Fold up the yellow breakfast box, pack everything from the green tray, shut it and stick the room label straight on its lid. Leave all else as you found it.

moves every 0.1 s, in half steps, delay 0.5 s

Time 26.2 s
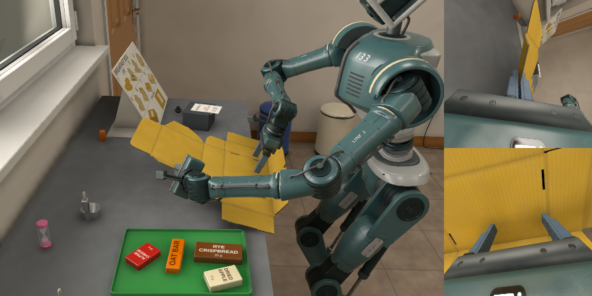C528 R535683574468595501502500600095e555627648 L474666530464528589541419543002e566631469

R500532502 L508494496500502512500
R502528502502500500500 L516480496504506522500
L528466496506508536500
L542456494508510546500
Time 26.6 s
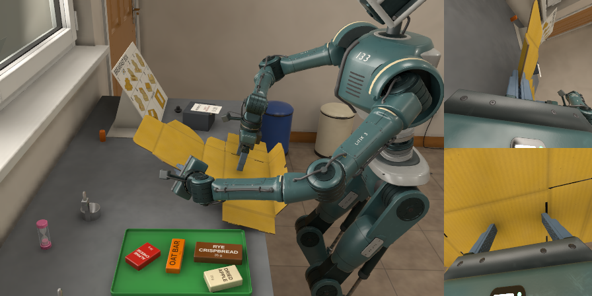C528 R522684574482598500502500600095e552622646 L475666530462526589546422542002e568633468

L552454494508512552510e550544496
L560460495507516558509
L566466497503522558509
L566470505480532548500
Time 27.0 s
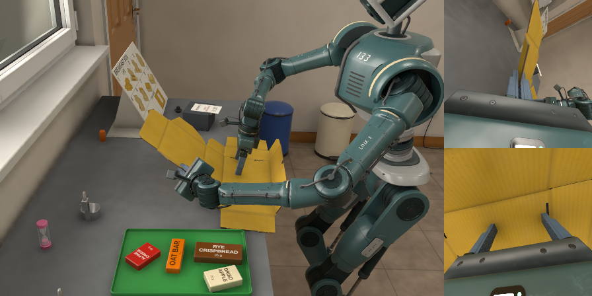C528 R522687574482598498502502600094e553624646 L479664529459518589558429541002e572636466

L562474515450540540500
L554474525436536531500
L546476530434530525500
L536474534430524517500
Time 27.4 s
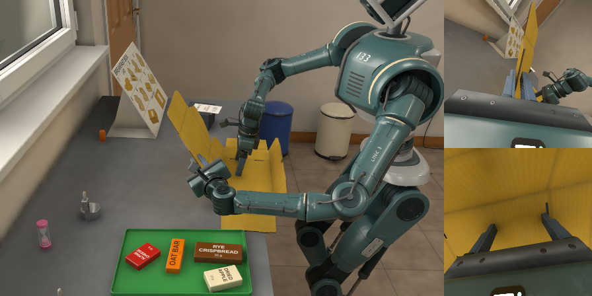C528 R522688574482598498502502600094e553625646 L490655528464497593584457531011e582645465

L526474536428518511500
L514480538440516507500
L504488536456518502500
L500496524478512500500
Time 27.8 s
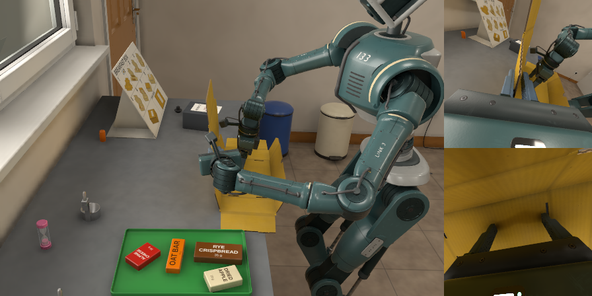C528 R522688574482598498502502600094e553625646 L503649532487525596598491516015e582638458

L500500510494504500485
L500502500
hold
hold
